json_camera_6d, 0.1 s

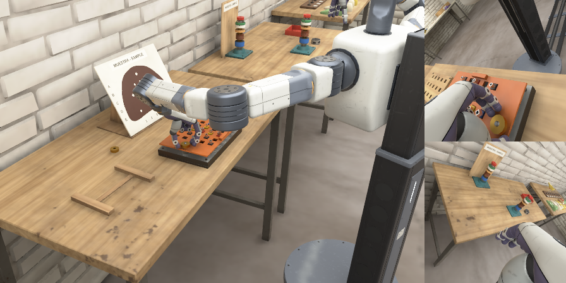R 512 -505 1712, -1 87 49, -24 -48 84, 96, tips 15 -12 123, 21 106 124, 4 106 125, -13 107 122, -28 104 102. L -86 5 1346, -1 87 49, -91 20 -37, 37, tips 15 -21 124, 24 -73 125, 7 -72 125, -10 -41 63, -21 -39 58. Base. Camera 726, 0 -87 -49
{"right": {"position": [0.512, -0.505, 1.712], "rotation": [-0.971, 0.111, -0.209, -0.237, -0.480, 0.845], "gripper": 0.096, "thumb": [0.015, -0.012, 0.123], "index": [0.021, 0.106, 0.124], "middle": [0.004, 0.106, 0.125], "ring": [-0.013, 0.107, 0.122], "little": [-0.028, 0.104, 0.102]}, "left": {"position": [-0.086, 0.005, 1.346], "rotation": [0.417, 0.444, -0.793, -0.909, 0.197, -0.368], "gripper": 0.037, "thumb": [0.015, -0.021, 0.124], "index": [0.024, -0.073, 0.125], "middle": [0.007, -0.072, 0.125], "ring": [-0.010, -0.041, 0.063], "little": [-0.021, -0.039, 0.058]}, "base": [0.000, 0.000, 0.000]}

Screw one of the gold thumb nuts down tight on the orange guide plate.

{"right": {"position": [0.512, -0.505, 1.712], "rotation": [-0.972, 0.112, -0.209, -0.237, -0.480, 0.845], "gripper": 0.096, "thumb": [0.015, -0.012, 0.123], "index": [0.021, 0.106, 0.124], "middle": [0.004, 0.106, 0.125], "ring": [-0.013, 0.107, 0.122], "little": [-0.028, 0.104, 0.102]}, "left": {"position": [-0.085, 0.005, 1.346], "rotation": [0.461, 0.440, -0.771, -0.887, 0.221, -0.404], "gripper": 0.036, "thumb": [0.015, -0.021, 0.124], "index": [0.023, -0.072, 0.126], "middle": [0.006, -0.073, 0.125], "ring": [-0.010, -0.041, 0.064], "little": [-0.021, -0.039, 0.059]}, "base": [0.000, 0.000, 0.000]}
